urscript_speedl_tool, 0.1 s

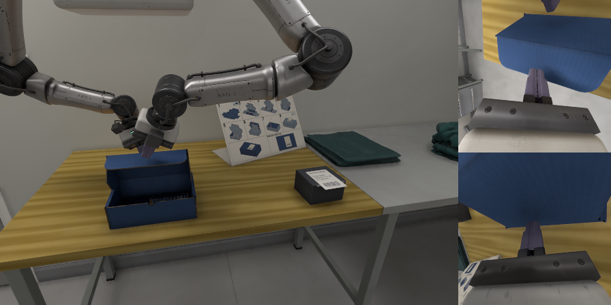R -263 337 740, 41 81 -42, -91 36 -20, 0. L -209 253 599, -48 84 26, 88 44 19, 0. Base. Camera 480, 0 40 92, 100 1 0

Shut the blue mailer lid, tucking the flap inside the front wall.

speedl(in_tool([0.015, 0.004, 0.032, 0.00, 0.00, 0.00]), a=5) # right
rq_move(244) # right
speedl(in_tool([-0.031, 0.027, 0.039, 0.00, 0.00, 0.00]), a=5) # left
rq_move(242) # left
set_base([0.000, 0.000, 0.00])
